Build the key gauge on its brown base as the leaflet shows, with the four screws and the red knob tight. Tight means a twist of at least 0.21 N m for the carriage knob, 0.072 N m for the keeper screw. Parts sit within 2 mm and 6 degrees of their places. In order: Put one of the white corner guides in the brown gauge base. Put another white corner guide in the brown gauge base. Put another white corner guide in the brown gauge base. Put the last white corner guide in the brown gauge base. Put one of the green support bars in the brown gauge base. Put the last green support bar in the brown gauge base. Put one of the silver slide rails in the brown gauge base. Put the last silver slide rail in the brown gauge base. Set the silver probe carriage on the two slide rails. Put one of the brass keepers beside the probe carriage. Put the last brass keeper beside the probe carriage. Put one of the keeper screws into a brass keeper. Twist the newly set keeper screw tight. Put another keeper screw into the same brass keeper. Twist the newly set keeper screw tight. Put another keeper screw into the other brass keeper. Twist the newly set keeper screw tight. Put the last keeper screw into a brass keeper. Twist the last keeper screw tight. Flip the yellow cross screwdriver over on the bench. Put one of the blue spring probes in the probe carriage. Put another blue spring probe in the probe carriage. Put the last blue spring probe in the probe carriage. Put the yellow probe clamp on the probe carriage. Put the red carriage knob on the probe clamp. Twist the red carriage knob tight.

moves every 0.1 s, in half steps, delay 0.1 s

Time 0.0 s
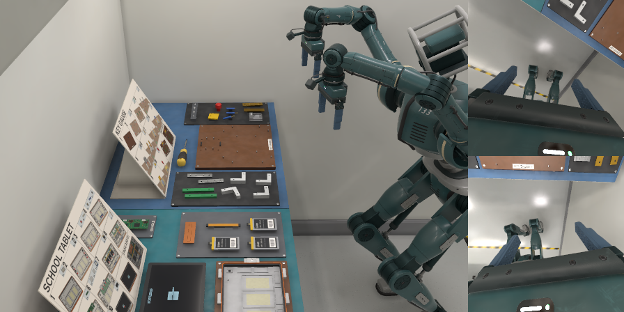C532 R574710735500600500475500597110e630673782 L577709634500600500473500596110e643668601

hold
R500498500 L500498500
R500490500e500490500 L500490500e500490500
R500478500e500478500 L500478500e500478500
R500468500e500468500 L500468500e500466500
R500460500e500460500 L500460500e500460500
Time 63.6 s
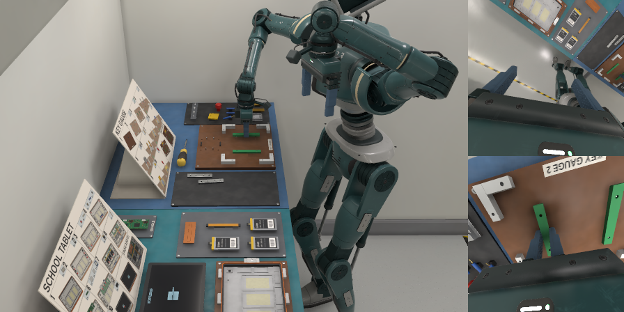C532 R512776727500600500499500400015e532677784 L552653548500600501465500594110e619632543

hold
hold
hold
R500502500500500500510
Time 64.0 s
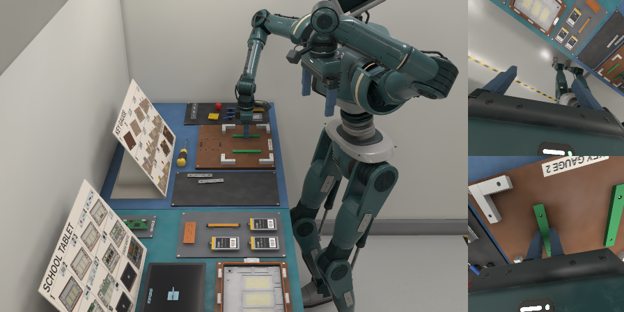C532 R512777727500600500499500400015e531677783 L552653548500600501465500594110e619632543

hold
hold
hold
hold
hold
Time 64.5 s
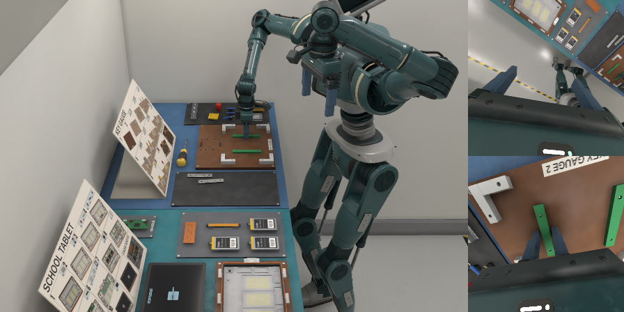C532 R513777727500600500499500400025e531677783 L552653548500600501465500594110e619632543

R500490500
R498476500500500500503
R493454493
R488444479
R470458451
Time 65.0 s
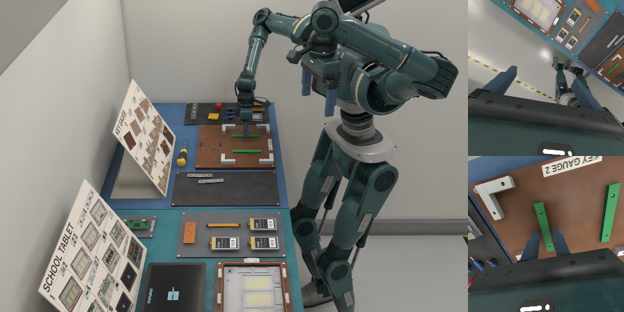C532 R512772726500600500499500400028e533676785 L552653548500600501465500594110e619632543

R454482428e432510454
R445496413e412512430
R444498411e420512429
R446500411e428516423
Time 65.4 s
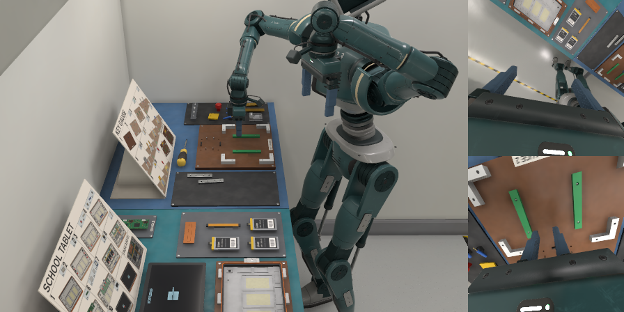C532 R504767713500600500499500400028e522677776 L552653548500600501465500594110e619632543

R445500413e437514422
R445500413
R444500411
R445500413500498500500
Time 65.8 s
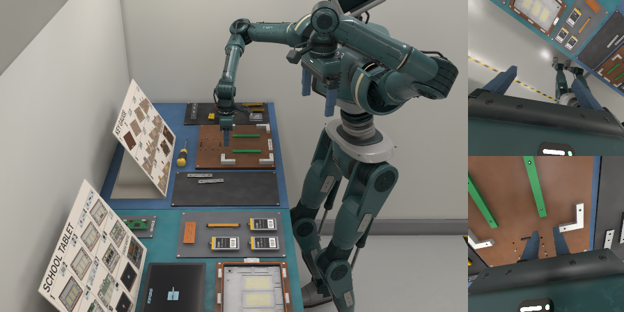C532 R492766694500600500499500400028e508680760 L552653548500600501465500594110e619632543

R445500413
R445500413
R445500413
R445502413498500502500
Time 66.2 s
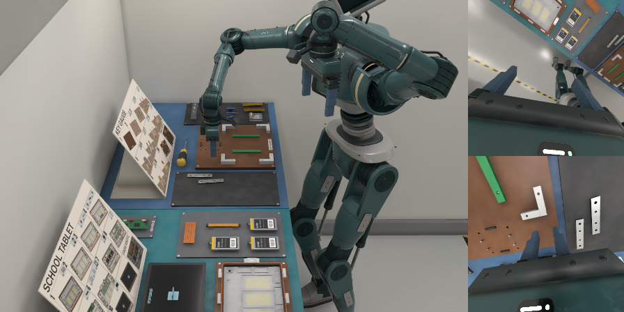C532 R480767675501600501500501400028e499683741 L552653548500600501465500594110e619632543

R451506419e488506415
R465516443e494510431
R477526466
R489528487
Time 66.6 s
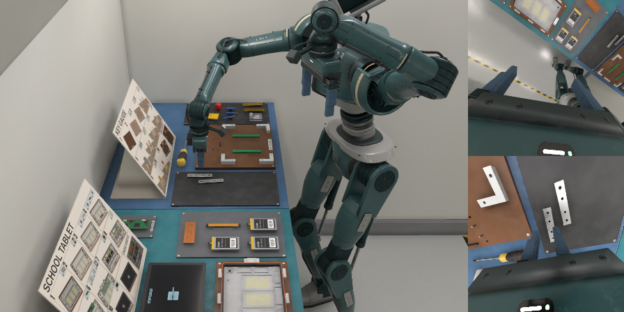C532 R470768659501600500500500400028e497685723 L552653548500600501465500594110e619632543

R496518498
R500510500
hold
hold
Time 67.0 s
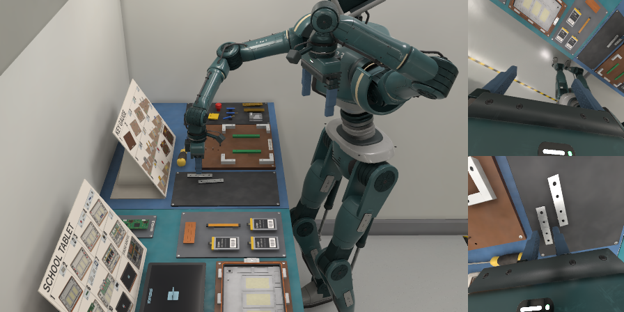C532 R469772657500600500500500400028e497688720 L552653548500600501465500594110e619632543

hold
hold
R500510502
R502522500500502500500
R502528500
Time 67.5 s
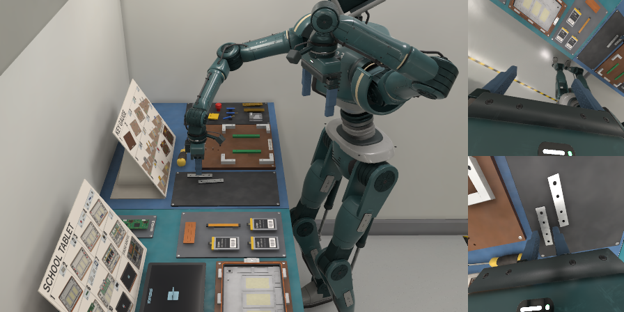C532 R469774657500600500500500400028e497689720 L552653548500600501465500594110e619632543

R502526500500502500500
R500520502
R500510500
hold
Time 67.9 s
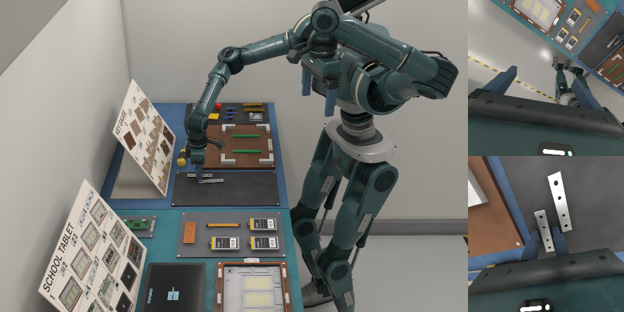C532 R469778658500600500499500400028e498692719 L552653548500600501465500594110e619632543

hold
R500502500500500500472
hold
R500500500
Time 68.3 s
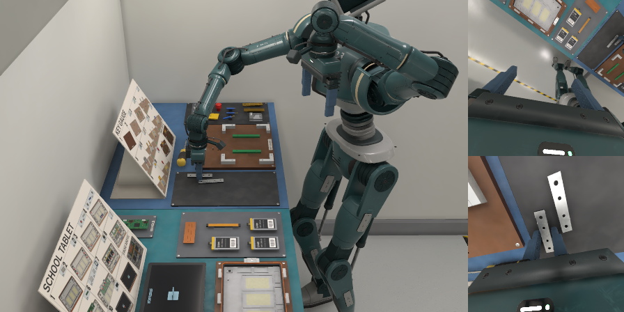C532 R469779657500600500499500400018e498692719 L552653548500600501465500594110e619632543

hold
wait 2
R500486500
R500472502
R501452514
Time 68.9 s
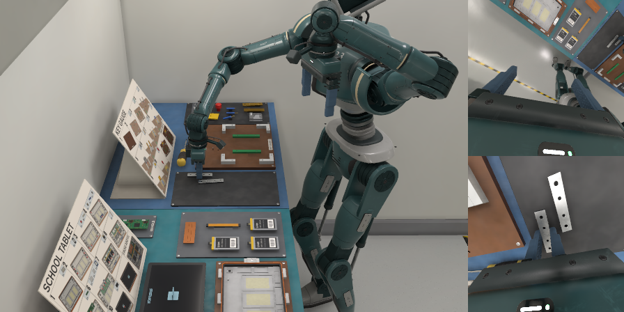C532 R469777657500600500499500400017e498692719 L552653548500600501465500594110e619632543

R505444537
R510458569e499466574
R513482598e510470595
R517498608
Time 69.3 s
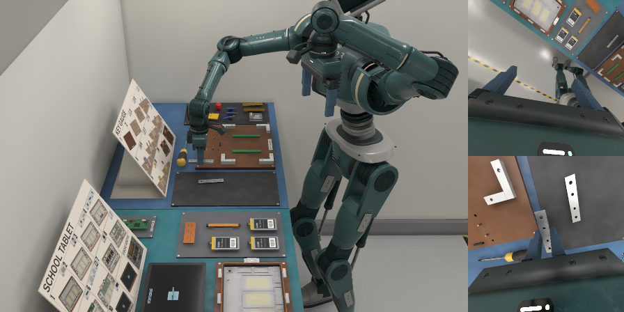C532 R470768668500600500499500400017e497685729 L552653548500600501465499594110e619632543

R516500610
R516500612
R517502608
R513510583
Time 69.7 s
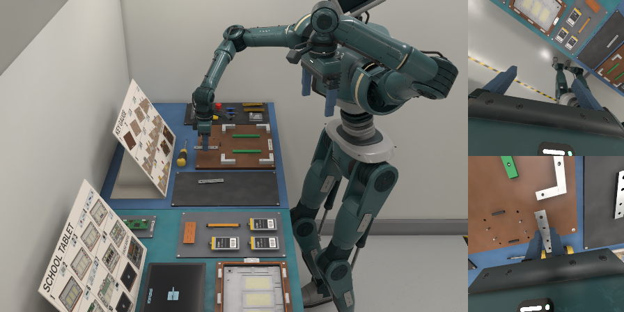C532 R474768691500600500499500400017e503682750 L552653548500600501465499594110e619632543

R509518559
R503518530
R501516510
R500510500
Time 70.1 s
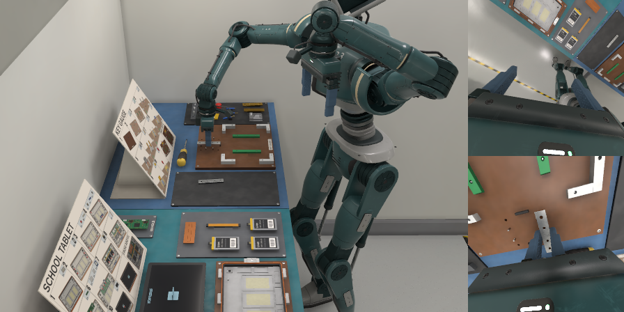C532 R475771702500600500499500400017e508682760 L552653548500600501465500594110e619632543

hold
R500500500
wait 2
R502506498
R503510494
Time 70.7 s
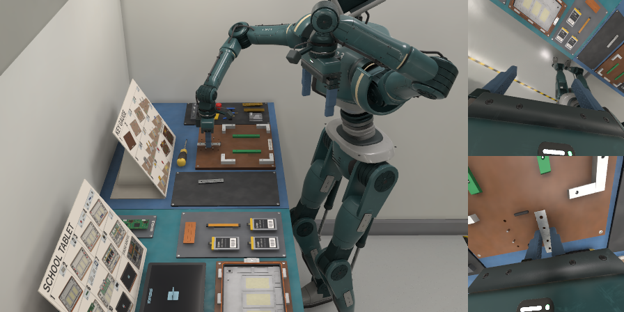C532 R475772702500600500499500400017e508682760 L552653548500600501465500594110e619632543

R502514496
R500516498
R500516500
R500516500
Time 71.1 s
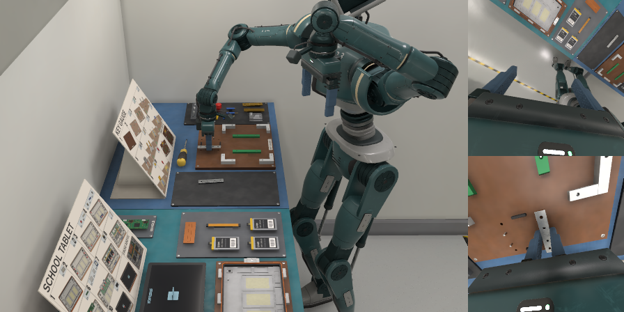C532 R476776701500600500499500400017e508684758 L552653548500600501465500594110e619632543

R500510500e496496496
Re496496496
hold
hold
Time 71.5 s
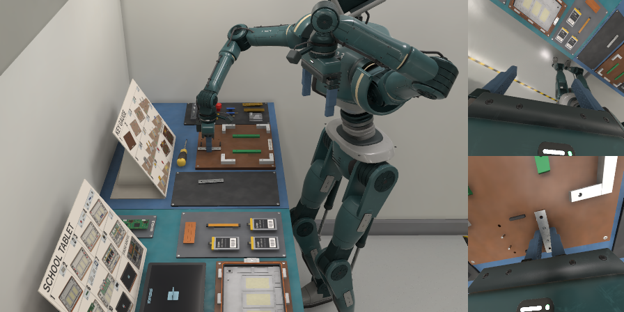C532 R476777701500600500499500400017e507684758 L552653548500600501465500594110e619632543

R500502500500498500510
hold
R500502498500500500500
hold
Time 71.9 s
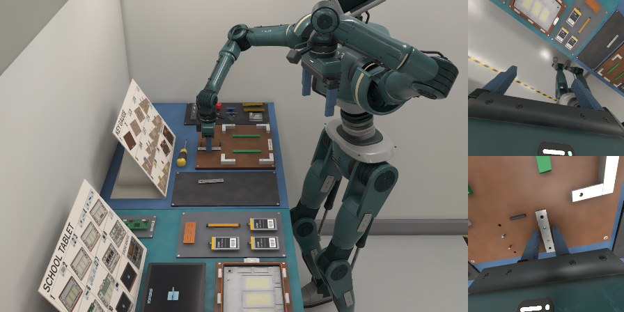C532 R476777702500600500499500400027e507684758 L552653548500600501465500594110e619632543

R500502498
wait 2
R500490498
R500476496
R499458486
R501450468500498500500
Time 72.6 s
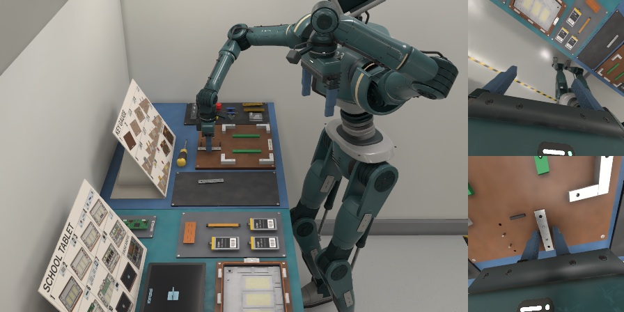C532 R476775701500600500499500400027e507683758 L552653548500600501465500594110e619632543

R504462434500496500500
R506486408500494500500
R507498396500494500500e465510421
R508500392500494500500e468508413
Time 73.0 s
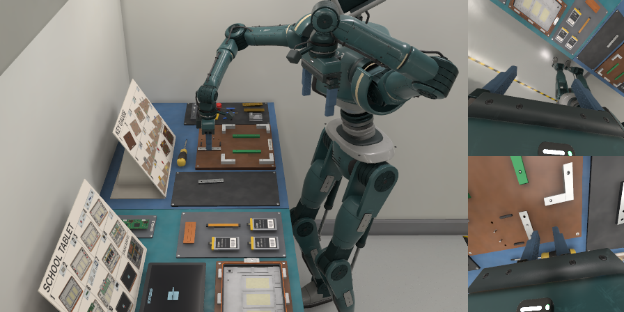C532 R477768688500600500502500400027e503682751 L552653548500600501465500594110e619632543

R508500392500494500500e472508407
R509500394500494500500
R507500398500494502500
R509502402500494502500
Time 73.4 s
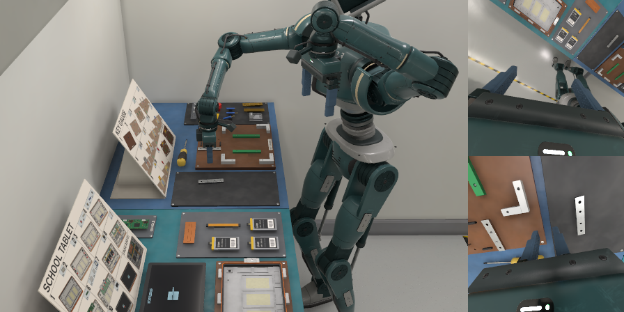C532 R478768666500600500506500400027e497684732 L552653548500600501465500594110e619632543

R507512422
R504520450500498500500
R500522476
R501516492
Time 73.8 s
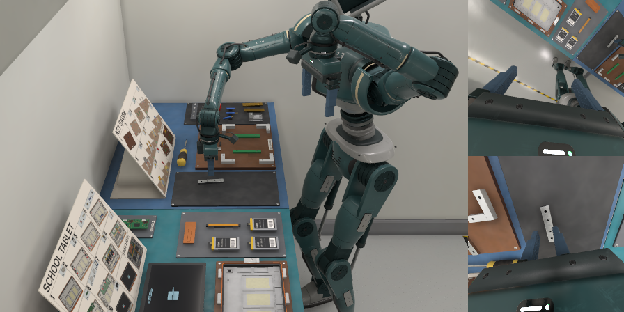C532 R480770649500600501509501400027e497688717 L552653548500600501465500594110e619632543

R500510500
hold
hold
R500500500
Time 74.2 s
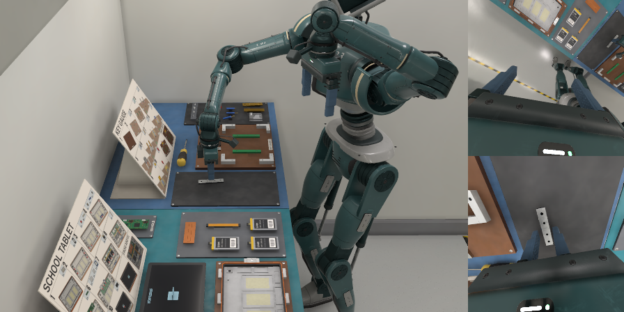C532 R479772648500600500509500400027e497689715 L552653548500600501465500594110e619632543

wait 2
R500510500
R498520500498502500500
R498528500
R500528500
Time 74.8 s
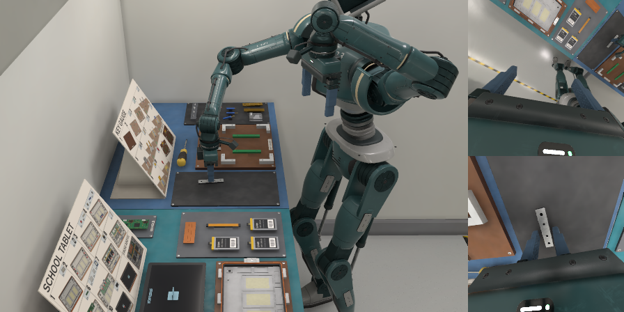C532 R479775648500600500509500400027e498691715 L552653548500600501465500594110e619632543

R500520500
R500510500
hold
hold
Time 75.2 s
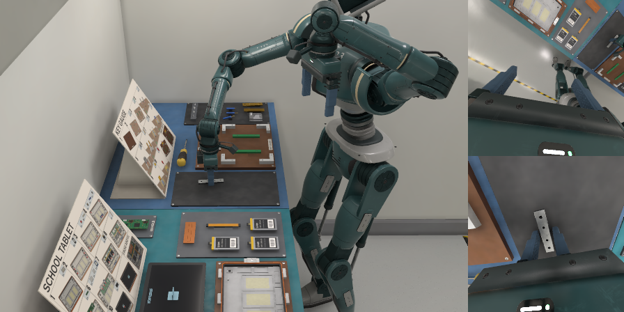C532 R479779648500600499508500400027e499693714 L552653548500600501465500594110e619632543

R500500500500500500473
hold
hold
hold
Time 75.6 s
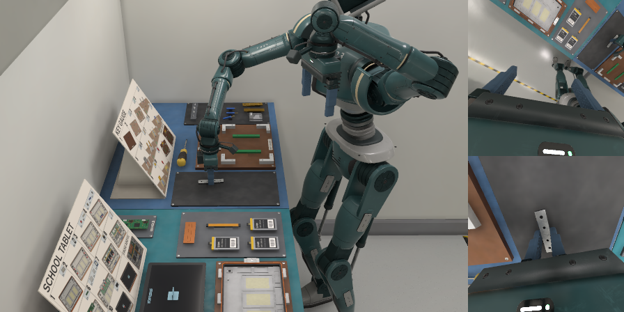C532 R479779648500600499508499400017e499693714 L552653548500600501465500594110e619632543

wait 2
R500488500
R500472502
R499450508e489466515
R498438522
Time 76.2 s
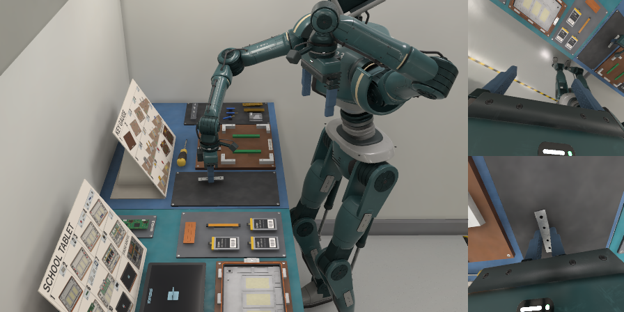C532 R479775649500600499509499400017e498692715 L552653548500600501465500594110e619632543

R497452554502502500500
R496478588502504498500
R495494604500504498500
R494498608500504500500
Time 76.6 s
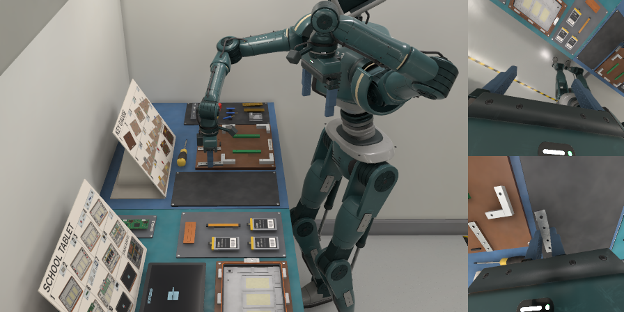C532 R479767662500600500507500400017e497685727 L552653548500600501465499594110e619632543

R495500606500504500500e520484588
R495500606500504498500e526482587
R494500608500504498500e533484585
R495500606500504500500e535486577
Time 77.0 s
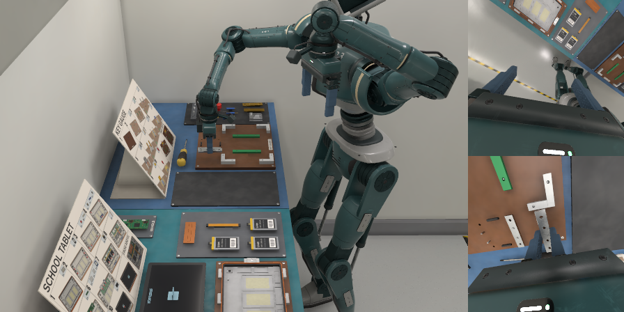C532 R478766685500600500504500400017e501682747 L552653548500600501465499594110e619632543

R497500606502504500500
R495500606502504500500
R495500606500504500500
R495504600500504500500
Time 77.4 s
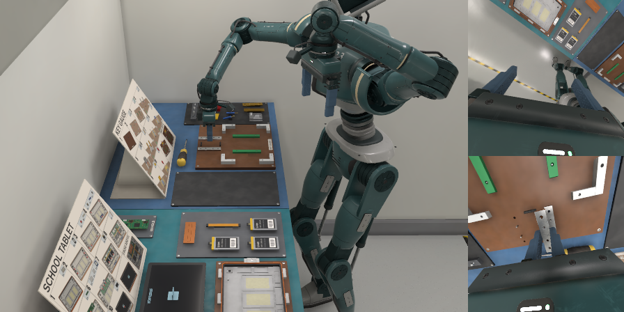C532 R477767707500600500501500400017e510679763 L552653548500600501465499594110e619632543

R497514576500504500500
R498526546
R498526520
R499518506
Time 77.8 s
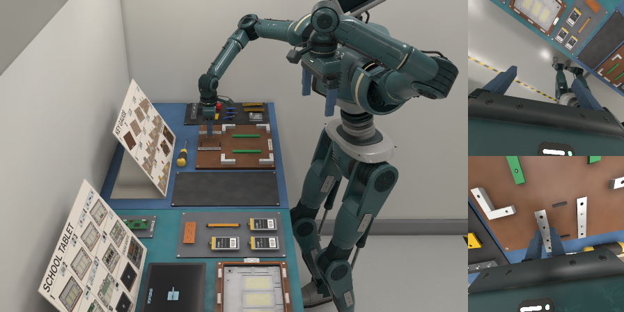C532 R476770721500600499499499400017e517678772 L552653548500600501465500594110e619632543

R500508500
R500504498
hold
hold
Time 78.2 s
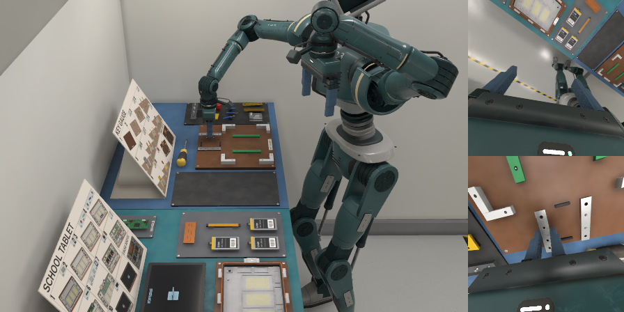C532 R476772721500600500499500400017e517679772 L552653548500600501465500594110e619632543

hold
R500504500
R498510500
R498514500
R500516500
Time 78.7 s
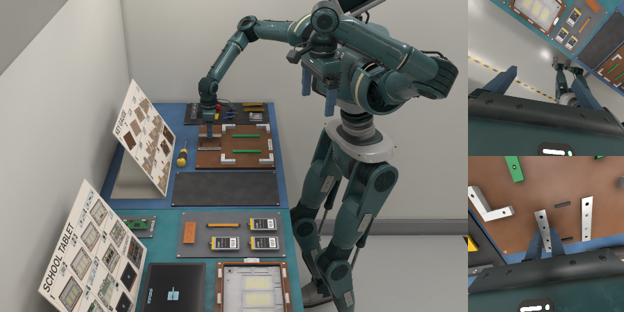C532 R476774721500600500499500400017e517680771 L552653548500600501465500594110e619632543

R502518502
R500520500
R498510500
R500502500
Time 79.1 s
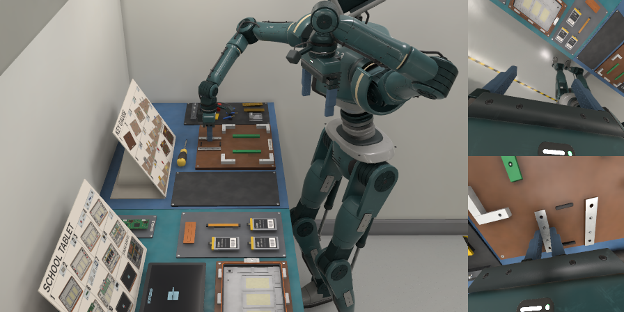C532 R476777722500600500499500400017e516681770 L552653548500600501465500594110e619632543

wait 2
R500504500500500500510
hold
R500502500
hold
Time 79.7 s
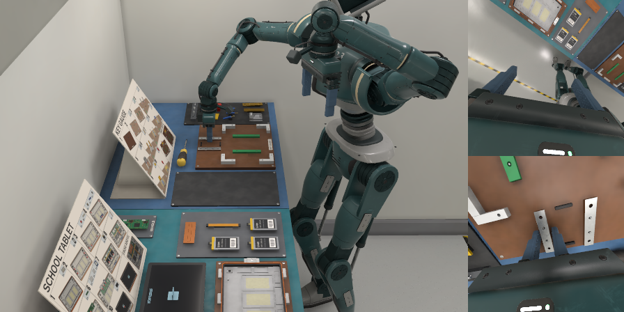C532 R476777721500600499499499400027e516681770 L553653548500600501465500594110e619632543

hold
hold
R500490502
R500476502
R500452500e507474513
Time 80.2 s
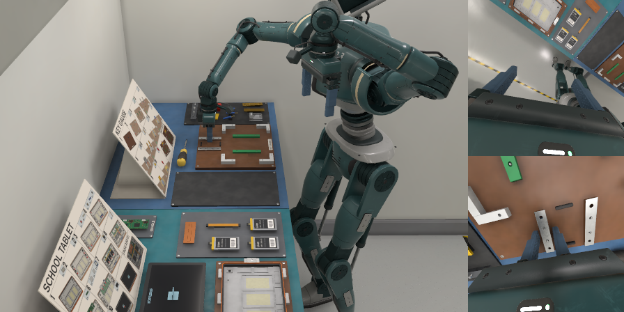C532 R476777722500600500499500400027e516681770 L552653548500600501465500594110e619632543

R504440504500504500530
R515448513500526500500
R528468527500554500500
R539486538500576500500
